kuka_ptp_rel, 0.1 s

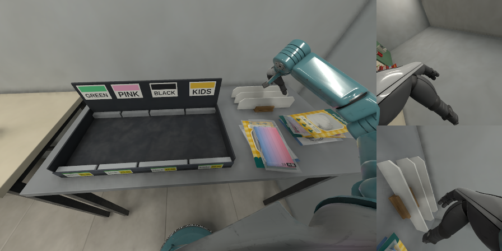R joints 54 70 -30 99 29 -90 15, 512 -591 156, -18 -59 -79, 96 -29 0, 83, tips 15 -2 124, 21 95 126, 4 96 125. L joints 155 64 -30 133 75 -115 138, 207 299 660, 83 -50 24, -45 -86 -24, 96, tips 15 12 123, 21 -106 124, 4 -106 125. Torso joints 249. Base. Head -20 48. Camera 166 -27 462, 63 -23 -74, -34 -94 0

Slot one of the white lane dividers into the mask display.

R: PTP_REL {A1 -0.56, A2 -0.68, A3 -0.33, A4 -0.97, A5 -0.94, A6 1.20, A7 0.46}
R: GRIP(61.4)
R: SET_thumb({thumb_x 0.0, thumb_y 3.2, thumb_z 0.2})
R: SET_index({index_x 0.0, index_y -3.5, index_z 0.1})
R: SET_middle({middle_x 0.0, middle_y -4.1, middle_z 0.0})
